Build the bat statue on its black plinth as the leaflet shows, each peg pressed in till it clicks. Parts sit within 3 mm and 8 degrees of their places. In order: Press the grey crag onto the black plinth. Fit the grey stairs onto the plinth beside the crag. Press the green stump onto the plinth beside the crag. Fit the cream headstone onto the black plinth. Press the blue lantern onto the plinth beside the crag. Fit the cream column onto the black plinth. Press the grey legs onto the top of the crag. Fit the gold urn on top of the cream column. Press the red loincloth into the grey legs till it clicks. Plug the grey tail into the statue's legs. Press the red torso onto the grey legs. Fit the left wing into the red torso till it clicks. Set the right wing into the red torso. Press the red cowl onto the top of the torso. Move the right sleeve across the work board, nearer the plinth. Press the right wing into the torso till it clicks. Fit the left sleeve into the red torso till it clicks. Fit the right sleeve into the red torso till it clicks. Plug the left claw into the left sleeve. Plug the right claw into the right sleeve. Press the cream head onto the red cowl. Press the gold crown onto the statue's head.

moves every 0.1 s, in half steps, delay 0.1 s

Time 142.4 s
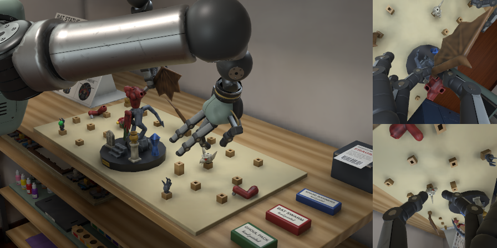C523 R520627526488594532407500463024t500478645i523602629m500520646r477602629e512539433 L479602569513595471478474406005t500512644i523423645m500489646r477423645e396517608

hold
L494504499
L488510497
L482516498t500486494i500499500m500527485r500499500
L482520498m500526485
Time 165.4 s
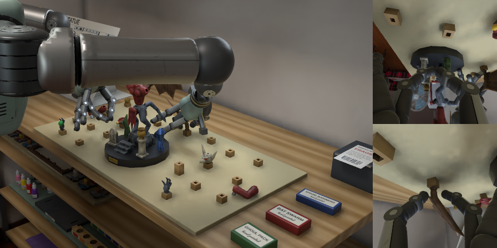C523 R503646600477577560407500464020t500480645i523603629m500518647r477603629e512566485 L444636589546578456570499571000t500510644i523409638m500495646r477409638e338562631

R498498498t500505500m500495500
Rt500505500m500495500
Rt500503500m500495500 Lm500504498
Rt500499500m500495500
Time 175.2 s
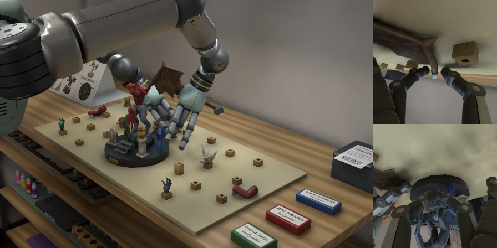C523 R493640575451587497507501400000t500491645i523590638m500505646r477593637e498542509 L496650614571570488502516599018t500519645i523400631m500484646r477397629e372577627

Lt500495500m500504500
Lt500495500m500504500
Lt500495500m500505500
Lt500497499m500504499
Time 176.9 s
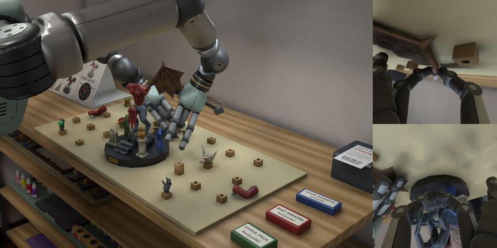C523 R493640575451587497507501400000t500491645i523590638m500505646r477593637e498542509 L496651614570570487502516599007t500514644i523415642m500489646r477413641e372577627

Lt500489496m500517493
Lt500488495i500501500m500519491r500502501
Lt500485493i500501500m500523488r500504502
Lt500483492i500502501m500526486
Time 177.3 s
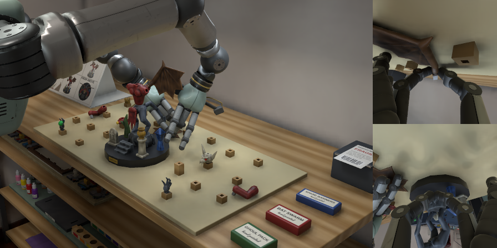C523 R493640575451587497507501400000t500491645i523590638m500505646r477593637e498542509 L496651614570570487502516599007t500514644i523419644m500490646r477416642e372578627

Li500503501m500527485
Lt500483492i500503501r500503501
hold
Lr500503501
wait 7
Rt500502499
hold
hold
hold
hold
hold
hold
Rm500497499
hold
hold
hold
R496502496
R492510497
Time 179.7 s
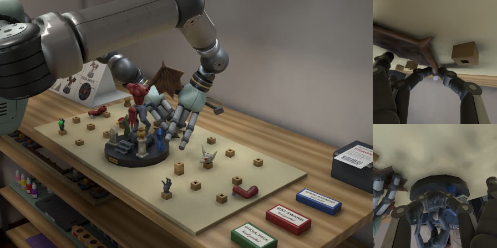C523 R493640575451587497507501400000t500491644i523590638m500505646r477593637e498542509 L496651614570570487502516599006t500514644i523422645m500490646r477422645e372578627

R488518497
R486520498 Lt500485493m500523488
R486518498 Lt500484493m500525487
R490516497 Lt500483492m500526486
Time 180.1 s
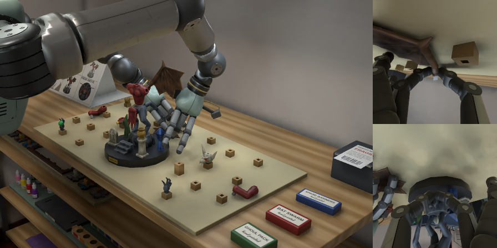C523 R491644575451587497508501400000t500491644i523590638m500505646r477593637e498544509 L496651614570570487502516599006t500514644i523422645m500490646r477422645e372578627

R494512497
R497512494
R499516492t500512493i500501499m500480488r500503497 Lt500485493m500523488
R499520492t500523486i500499501m500464474r500502499 Lt500491496i500501501m500515493r500501501
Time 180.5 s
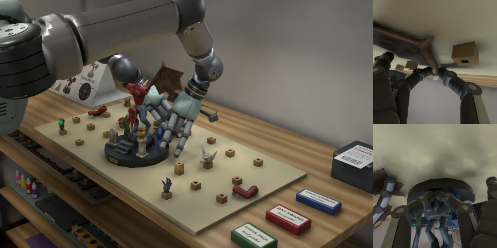C523 R489646575451587498507501400000t500492644i523590638m500506646r477593637e498546509 L496651614570570487502516599006t500514644i523422645m500490646r477422645e372578627

R499522490t500530480i500495503m500458464r500499500 Lt500493497m500512495
Ri500494504r500498501 Lr500501500
Rt500529482i500493504r500496503
Ri500493504r500493504 Li500500499
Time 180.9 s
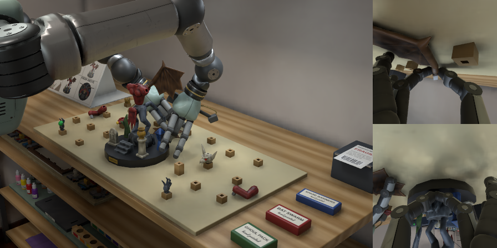C523 R489646576451587498508502400000t500493642i523587640m500504645r477592638e498546509 L496651614571570487502516599007t500514644i523423646m500489646r477423646e372578627

Rt500496503i500517488m500501502r500511491 Lt500491497i500499499m500514494r500499500
Rt500498503 L500494498t500492497m500512495
L500482498e500488502
R499522490t500501502 L502468498504500500500e500480504
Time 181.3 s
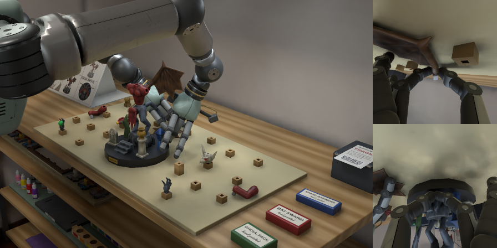C523 R489646575451587498508502400000t500492643i523596635m500505645r477597634e498546509 L495650614570570487502516599007t500514644i523423645m500490646r477422645e372577627

Rm500499501 L502460498508504499500e505472506
Rt500502502 L500458498514510500500e503470506
Rt500507497i500499501m500485493r500499501 L500452496520514500500
Rt500519489i500496504m500468479r500495504 L499452494526516499500
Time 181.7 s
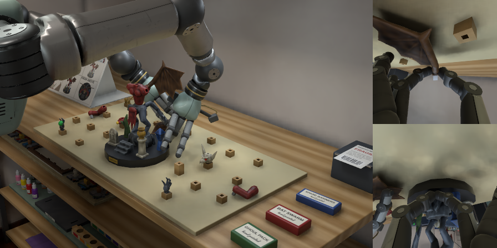C523 R489646575451587498508502400000t500493644i523602630m500505646r477602629e498546509 L495643614570570489505510599007t500514644i523423645m500489646r477422645e371572628

Rt500529480i500494505m500456463r500494505 L497452492530518499500
Ri500493506r500494505 L493456491530520501500
Rt500527482i500493505r500494505 L493456491530522501500
Ri500495504m500457465r500493505 L493458491530522501500
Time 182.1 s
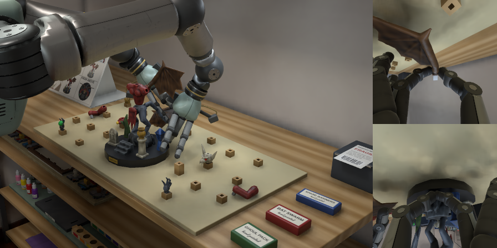C523 R489646575451587498508502400000t500495642i523595635m500505645r477597634e498546509 L494632613570571495519488597007t500514644i523423645m500489646r477422645e371565629

Ri500496503r500493505 L493462489528520501500
R499522492498500500500i500495503r500493504 L490464487529520503500
Ri500497502r500493504 L490466487530520503500
Rr500493504 L490466487530522503500
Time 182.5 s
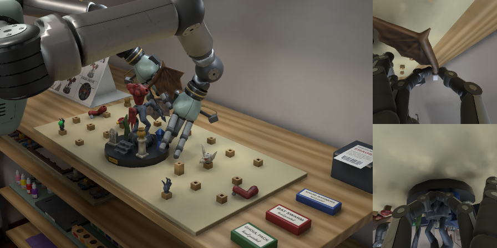C523 R489646575451587498508502400000t500495642i523590640m500505645r477589639e498546509 L492624611569572500534467588007t500514644i523423645m500489646r477422645e370558630

Ri500498501r500493504 L488468487531522505500
Ri500498501r500494503 L488470487531520505500e509462495
L488470485531520505500
Ri500498501 L488472483529522505500
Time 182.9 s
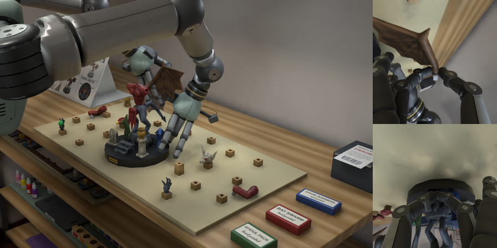C523 R489646575451587498508502400000t500495642i523586642m500505645r477581644e498546509 L489617609568573507548449571007t500514644i523423645m500489646r477422645e371550629

Ri500497501r500498501 L488474485529522507500
L488474485529522507500
Ri500497501 L488474483529520507500
Ri500496502 L486476482529520507500
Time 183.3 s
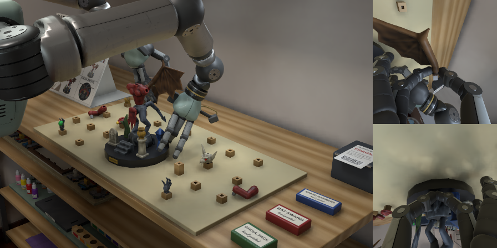C523 R489646575450587498508502400000t500495642i523583643m500505645r477578645e498547509 L486611606567574512560437549007t500514644i523423645m500489646r477422645e371544628

Ri500495502 L486476482529522507500
L486478483529522509500
L486478482529522509500
L486480480527522509500
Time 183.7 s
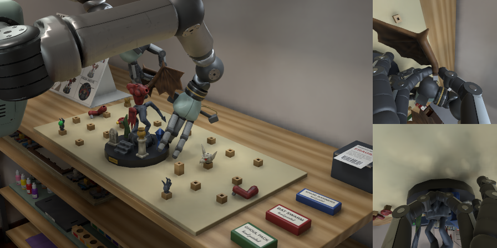C523 R489646575451587498508502400000t500495642i523578645m500505645r477578645e498547509 L482606602565574518570433524007t500514644i523423645m500489646r477422645e373537626

L486482480527520509500
L484484480527520511500e517466486
L483484478527522511500e516464484
L485484476529522511500
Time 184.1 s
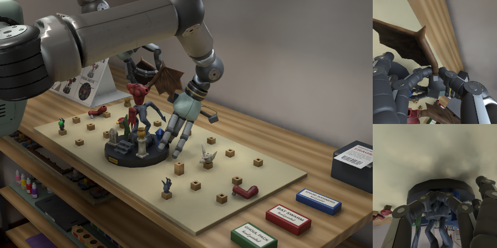C523 R489646575450587498508502400000t500495642i523577645m500505645r477578645e498546509 L479602598563574523576435498007t500514644i523423645m500489646r477422645e375531624

L483488476527522511500
L483492476526522513500
L483494474528522513500
L484498470528520513500
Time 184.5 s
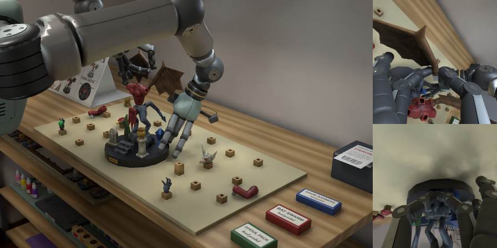C523 R489646575451587498508502400000t500495642i523577645m500505645r477578645e498546509 L475599593561574528579445472007t500514644i523423645m500489646r477422645e379524620

L486502469526520513500
L489506473521518512500
L491510477517514510500
L492510481515512508500
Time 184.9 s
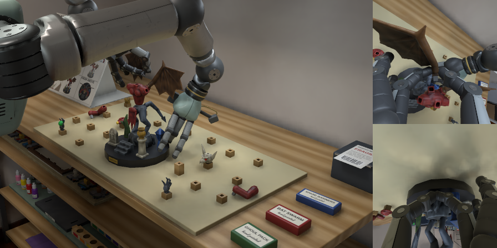C523 R489646575450587498508502400000t500495642i523577645m500505645r477578645e498546509 L471600588559573533577460450007t500514644i523423645m500489646r477422645e385519615

L496510484511508505500
L499508490506504503500
L499504494
hold
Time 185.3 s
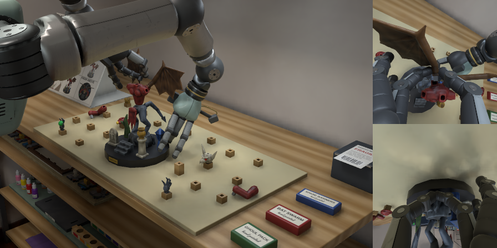C523 R489646575450587498508502400000t500495642i523577645m500505645r477578645e498546509 L470602584558573536575468442007t500514644i523423645m500489646r477422645e390518612

hold
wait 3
L502502500
hold
hold
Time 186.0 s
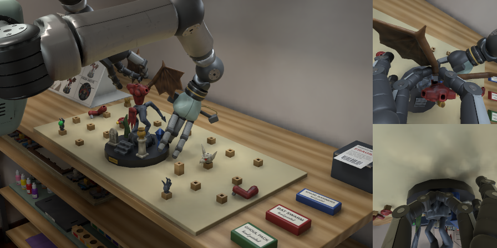C523 R489646575450587498508502400000t500495642i523577645m500505645r477578645e498546509 L470602584558573536575468442007t500514644i523423645m500489646r477422645e391518611

hold
L500500498512496501500e532470460
L500502496522490499500e563448418
L503504492526486501500m500514494e577450397
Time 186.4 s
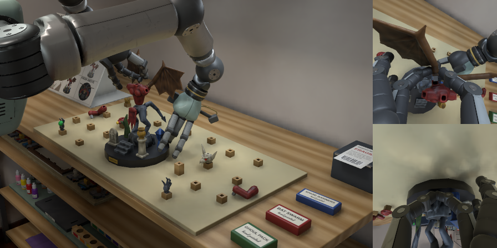C523 R489646575451587498508502400000t500495642i523577645m500505645r477578645e498546509 L470602585558572539576470442007t500514644i523423645m500489646r477422645e393515608

L503504494524486501500t500490496m500517492e571462397
L500500498516490500500t500488495m500520490
Lt500493497m500513494
hold
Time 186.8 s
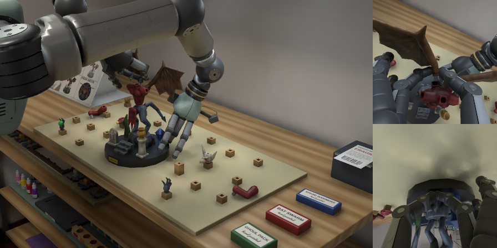C523 R489646575450587498508502400000t500495642i523577645m500505645r477578645e498546510 L470603584554563556581479445006t500514644i523423645m500490646r477422645e407506589

hold
L500502498e500496496
L498502496500502498500e497490490
L497504494e498486486
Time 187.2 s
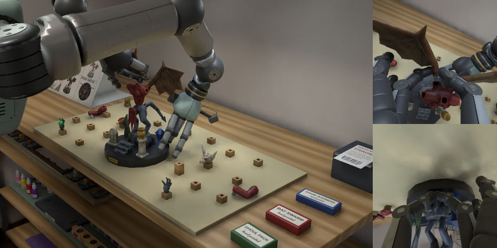C523 R489646575450587498508502400000t500495642i523577645m500505645r477578645e498546509 L470603584553563556581479446007t500515644i523423645m500490646r477422645e407506588

L500504496e502488484
L500504496e502488482
L500502496e502488482
L499504494e502490484
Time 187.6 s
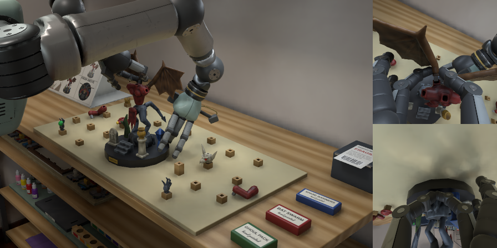C523 R489646575450587498508502400000t500495642i523577645m500505645r477578645e498546509 L470604583555563555581478445007t500515644i523423645m500490646r477422645e407503584

Le500490484
hold
L498500500
hold
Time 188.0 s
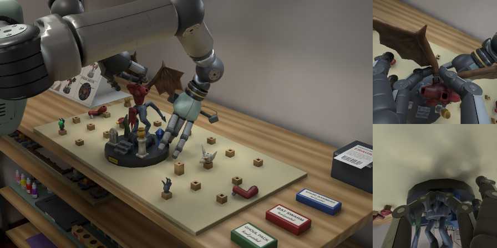C523 R489646575450587498508502400000t500495642i523577645m500505645r477578645e498546509 L470604582555563555581479445007t500515644i523423645m500490646r477422645e407501580

L500500500
Lt500490497m500514494
L500502496t500489496m500517492
L497504494t500488496
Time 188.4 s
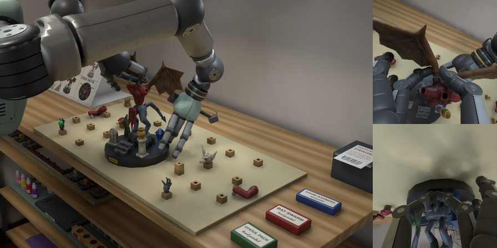C523 R489646575450587498508502400000t500495642i523577645m500505645r477578645e498546509 L469604582555563555581479445007t500515644i523423645m500490646r477422645e407501580

L498504496498502502500
L500504498493502505500
L500502498485504510500
L500500498480506514500
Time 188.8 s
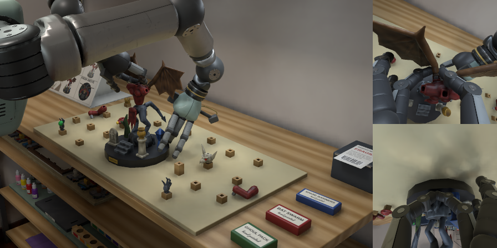C523 R489646575450587498508502400000t500495642i523577645m500505645r477578645e498546509 L469605582554565553581479445006t500514645i523423645m500490646r477422645e407501582

L500498500479506512500t500487494m500520490
L500500500485504510500t500489495m500518491
L499502494491502507500
L499506490496502502500t500487494m500519490
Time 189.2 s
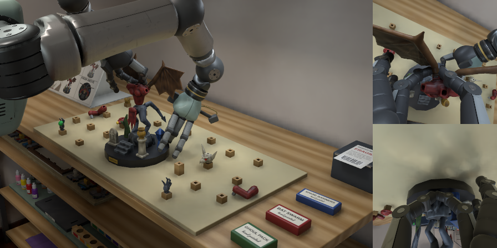C523 R489646575450587498508502400000t500495642i523577645m500505645r477578645e498546509 L469606581549576542581478445006t500514645i523423645m500490646r477422645e398502592

L497508490t500484493m500523488
L496510486t500482491m500526485
L496512484t500480490m500530483
L494514485t500477488m500533479
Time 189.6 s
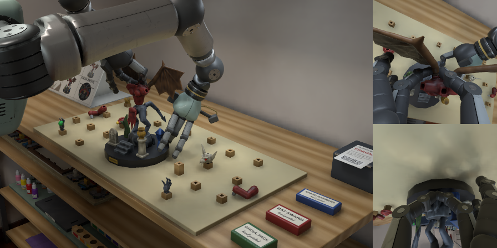C523 R489646575450587498508502400000t500495642i523577645m500505645r477578645e498546509 L469606580549577541580478445006t500514645i523423645m500490646r477422645e398502593

L494514485t500475486m500536476
hold
Lm500535477
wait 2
L494516481
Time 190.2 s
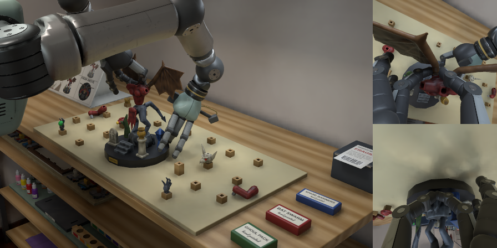C523 R489646575450587498508502400000t500495642i523577645m500505645r477578645e498546509 L469606580549577541581478445005t500514644i523423645m500491645r477422645e399502592

L492518479
L492518479
hold
hold
L496512486
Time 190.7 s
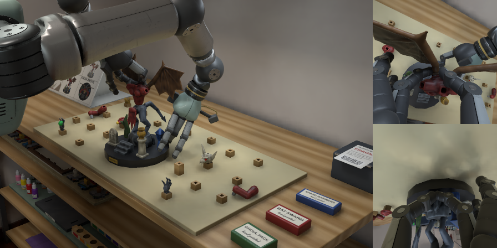C523 R489646575450587498508502400000t500495642i523577645m500505645r477578645e498546509 L469606580549576542581478445006t500514644i523423645m500490645r477422645e400502592

L499506494
L500500500
L502496504e493496505
L502496504
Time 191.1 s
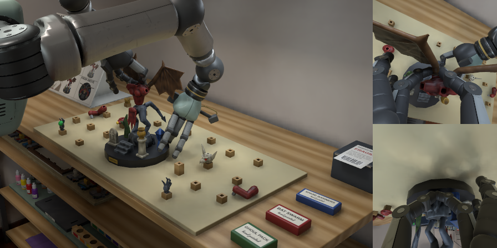C523 R489646575450587498508502400000t500495642i523577645m500505645r477578645e498546509 L469606580549577540581478445005t500514644i523423645m500491645r477422645e398502593

hold
hold
R499516492 L500500498t500487494m500520490
R499510494 L499502494t500501500m500501500
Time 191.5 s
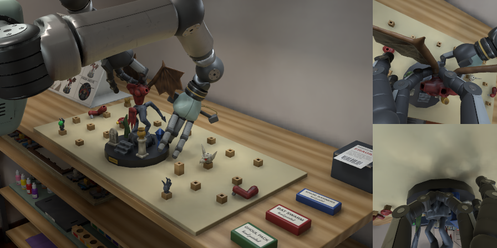C523 R489646575450587498508502400000t500495642i523577645m500505645r477578645e498546509 L469606581549578540580478445005t500513644i523423645m500490645r477422645e398502593

R500506496 Lm500499500
R500500496
R506488497 Lt500501500
R516474498 L496500496m500500499
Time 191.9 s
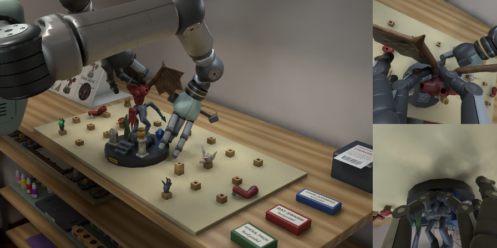C523 R489646575451587497508501400000t500495642i523577645m500505646r477578645e498546509 L469606580549578540580478445010t500515644i523423645m500488646r477422645e398502592

R530458501498502496500 L489488491t500505500i500498499m500496500r500498499
R542448501497506490500 L482474486t500507500i500488494m500493500r500487493
R562450499494510487500 L470462487500502502500i500483491r500484491
R580456493494512483500t500526483m500457465 L457456495499504506500t500502500i500486492r500485491
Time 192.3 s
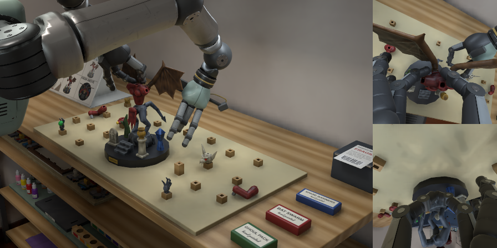C523 R498637575455589497504499400000t500495642i523577645m500505646r477578645e497541510 L467602579549578540580479444019t500520644i523416642m500483646r477416642e396500592

R585464482494512481500t500516490i500507497m500469478r500506497 L444482523499506510500i500487491m500499501r500488491
R585470472492514479500t500495499i500517491m500497495r500516490e493494507 L434514552498510514500t500502501i500491492m500497501r500490492
R584476458491516477500t500479502i500523486m500519501r500518489e504502496 L429534565498512516500t500506500i500493494m500494500e427526569
R576484445493516477500t500478502i500518487m500522502e519502476 L429542565498512516500t500509500i500497497m500490500e427534567
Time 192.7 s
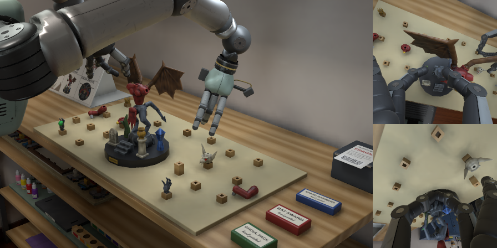C523 R517629571468595496493494400000t500492642i523588640m500505645r477587640e495536511 L454601586544582536578485440025t500522645i523401632m500480647r477401632e383497599

R564492426493516477500t500482502i500510492r500510493e536498449 L432546560498512516500t500511500i500496496m500489500r500498498e431546566
R552498413493516477500t500491501r500508494e544488428 L438552555496512517500t500511500i500496496m500489500e436572572
R541504405495516476500i500502498m500503500r500506495 L452566554496512517500e448594576
R527510404495516478500 L470576554498512516500e469598564
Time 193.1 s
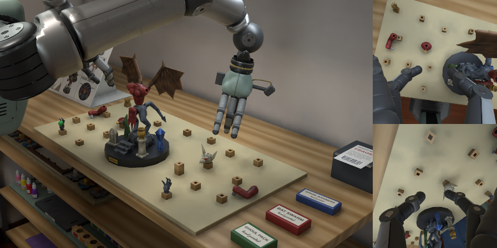C523 R532628554485599495479492403035t500473644i523602630m500526647r477601631e502534499 L440612599536588530574493433048t500533645i523401633m500468647r477398629e367508614

R517516403497516478500 L500580552498512514500t500503500e497592547
R511520400497514478500t500500501m500499500r500502498 L523582546497512512500i500496496e518584534
R503524401498514480500e527514404 L538576536499508510500
R497528402500514482500t500501500e523524407 L546566529499506508500
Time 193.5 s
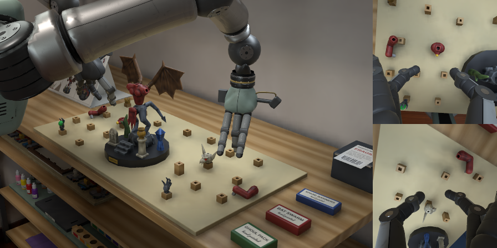C523 R535632533500600494467495406035t500473645i523602629m500526647r477600631e510530476 L441630610529592525568499427054t500536645i523402633m500465647r477398629e364528625

R491530408500512484500 L543548521498506504500i500496496
R489530419500512486500 L532534514
R487526439499510488500 L515516508
R489522459499506490500 L502504502500500500500i500494494
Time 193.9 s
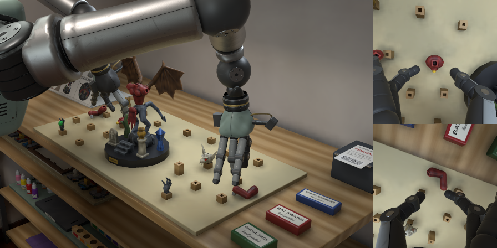C523 R534639514512599494458500409034t500473645i523603629m500525647r477601631e514534456 L450640615526594523566500425054t500537645i523402633m500465647r477398629e373535626

R494514481499504494500
hold
Li500496496
hold
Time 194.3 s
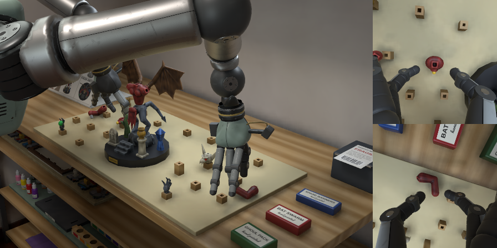C523 R534642511515599493455501410034t500474645i523603629m500525647r477601631e514536451 L450640615526594523566501425054t500537645i523401632m500465647r477398629e374535626

hold
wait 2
L496496500i500496496
hold
hold
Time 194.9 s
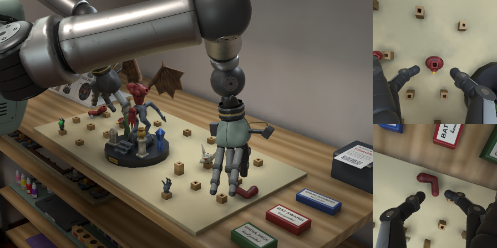C523 R534642511515599493456501410034t500474645i523603629m500525647r477601631e514536452 L450640615526594523566501425054t500537645i523402633m500465647r477398629e374535626

L498500498
Li500496496
L500506500
L502520504
L505528506
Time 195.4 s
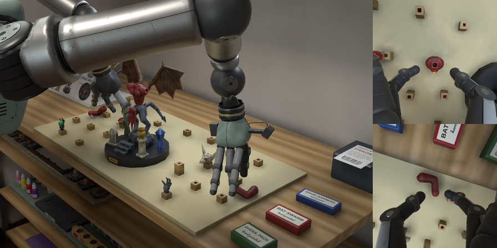C523 R534641511515599493456501410034t500474645i523603629m500525647r477601631e514536452 L450641615526594523566501424054t500537645i523402633m500465647r477398629e374536626

L505528506i500496496
L505522506i500494494
L502518504e504522504
R496498498 L500512502e502524504
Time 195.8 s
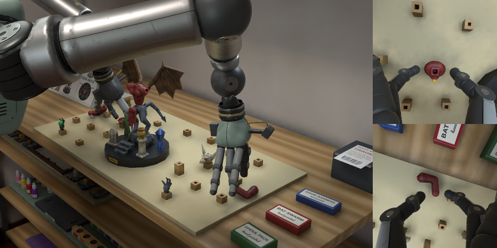C523 R534642511515599493456501410034t500474645i523603629m500525647r477601631e514536452 L452647616526594523565501424054t500537645i523402633m500465647r477398629e376539626

Li500496496
hold
hold
L500498498t500497500m500503500
Lt500495500m500505500
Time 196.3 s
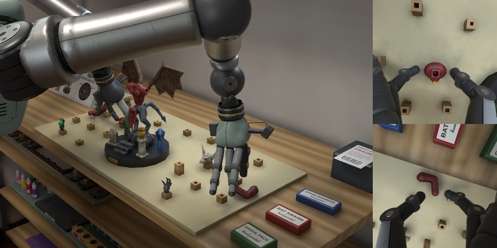C523 R533641511515599493456501410034t500474645i523603629m500525647r477601631e514536452 L452648617526594523566501425054t500537645i523401633m500465647r477398629e376542627

Li500496496
Lt500495500m500505500
Lt500495500m500505500
L498498500502500500500t500495500m500505500
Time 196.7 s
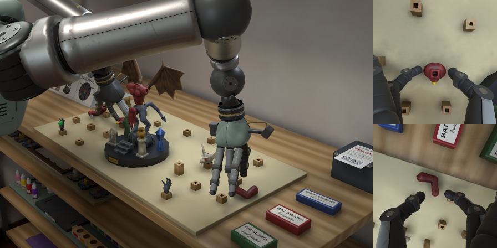C523 R533642511515599493456501410034t500474645i523603629m500525647r477601631e514536452 L452648617526594523566501424045t500532645i523402633m500470647r477398629e376542627

Lt500495500m500505500
Lt500497499i500496496m500505499
Lt500492498i500498498m500513496r500504503
Lt500486496i500501501m500522493r500506505
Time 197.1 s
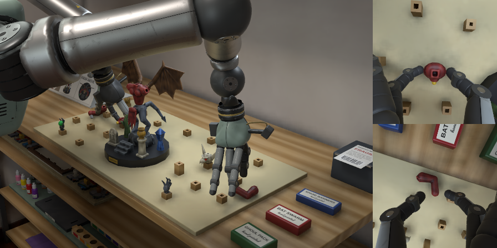C523 R533642511515599493456501410034t500474645i523603629m500525647r477601631e514536452 L452648617526593524566501424040t500530645i523402633m500472647r477398629e376542627

Lt500485495i500504503m500523492r500506505
Lt500484495i500505504m500523492r500506505
L498498498i500505504r500506505
Li500506504r500507505
